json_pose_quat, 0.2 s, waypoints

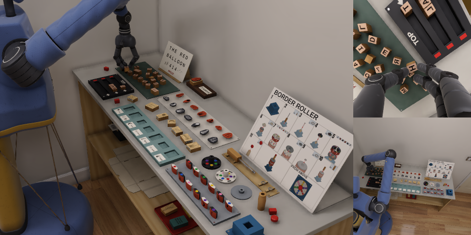R 579 219 74, 0 0 -100, -86 51 0, 13, tips 0 -19 176, 15 20 179, -15 14 176. Base. Camera 147 -1937 1065, 27 81 -52, 95 -32 0
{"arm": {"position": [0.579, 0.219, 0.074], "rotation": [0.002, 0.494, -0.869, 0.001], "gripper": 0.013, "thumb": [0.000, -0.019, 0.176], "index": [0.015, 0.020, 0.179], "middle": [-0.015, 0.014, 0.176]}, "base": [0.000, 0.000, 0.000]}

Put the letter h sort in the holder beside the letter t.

{"arm": {"position": [0.551, 0.166, 0.074], "rotation": [0.010, 0.550, -0.835, -0.003], "gripper": 0.001, "thumb": [0.000, -0.014, 0.174], "index": [0.015, 0.011, 0.176]}, "base": [0.000, 0.000, -0.001]}
